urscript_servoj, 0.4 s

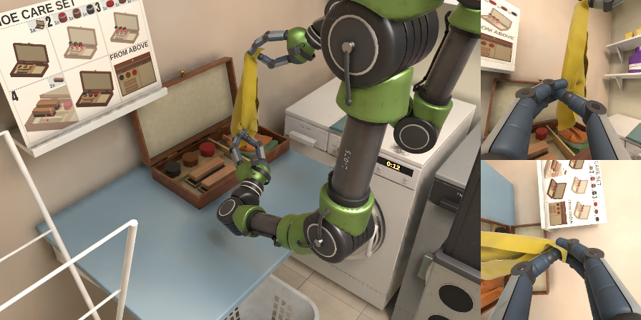R joints -12 2 143 15 -108 -4, 531 -62 1346, 86 46 -22, 24 0 97, 0, tips 0 -3 143, 12 1 147, -12 1 146. L joints -8 -4 69 117 -82 -48, 511 7 1132, 73 -51 46, -57 -82 0, 0, tips 0 -5 141, 12 1 143, -12 -8 147. Torso joints 839. Base. Camera -179 808 1815, 53 -61 -59, -75 -66 -1
servoj([-0.2046, 0.0291, 2.4914, 0.2566, -1.8867, -0.0613]) # right
rq_move(255) # right
set_thumb([0.000, -0.003, 0.143]) # right
set_index([0.012, 0.001, 0.147]) # right
set_middle([-0.012, 0.001, 0.146]) # right
servoj([-0.1383, -0.0633, 1.2099, 2.0461, -1.4297, -0.8449]) # left
rq_move(255) # left
set_thumb([0.000, -0.005, 0.141]) # left
set_index([0.012, 0.001, 0.143]) # left
set_middle([-0.012, -0.008, 0.147]) # left
set_torso([0.839])
set_base([0.000, 0.000, 0.0000])

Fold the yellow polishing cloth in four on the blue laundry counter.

servoj([-0.2052, 0.0291, 2.4917, 0.2553, -1.8863, -0.0613]) # right
set_thumb([0.000, 0.022, 0.126]) # right
set_index([0.012, -0.023, 0.131]) # right
set_middle([-0.012, -0.021, 0.132]) # right
servoj([-0.1380, -0.0631, 1.2093, 2.0461, -1.4305, -0.8448]) # left
set_thumb([0.000, -0.024, 0.126]) # left
set_index([0.012, 0.018, 0.134]) # left
set_middle([-0.012, 0.016, 0.134]) # left
set_base([0.000, 0.000, 0.0002])
